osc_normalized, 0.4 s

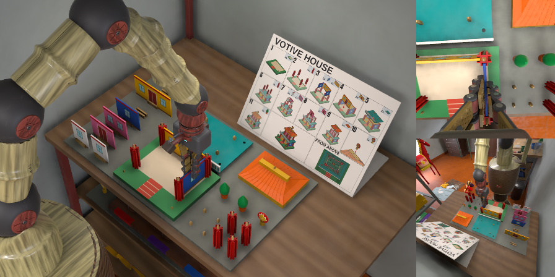R 526 -60 94, 0 1 -100, -7 -100 -1, 3. Base. Camera -306 -777 1461, 52 41 -75, 62 -78 0

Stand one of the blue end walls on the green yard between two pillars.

[-0.004, 0.002, -0.003, 0.000, 0.000, 0.000, 0.73, 0.000, 0.000, 0.000]
